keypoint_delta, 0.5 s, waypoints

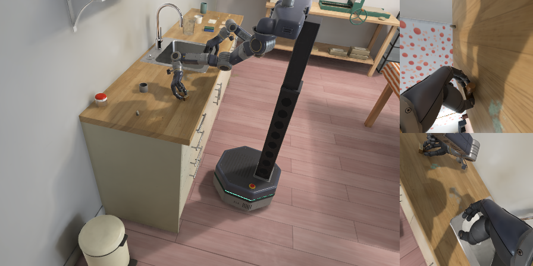R 136 770 1777, -3 100 9, -96 -1 -28, 32, tips 15 23 125, 24 70 125, 6 70 125, -10 40 66, -22 39 59. L -39 875 1414, 58 72 -38, 55 0 83, 38, tips 15 -21 124, 24 -73 126, 6 -73 125, -10 -40 66, -22 -39 59. Camera 1805, 5 64 77, 100 -7 0

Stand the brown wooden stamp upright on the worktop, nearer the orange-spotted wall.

R500499501505500501496500498t500500500i500500500m500499500r500500500l500500500 L500499500493501490506501511t500494500i500507500m500506500r500501499l500500500
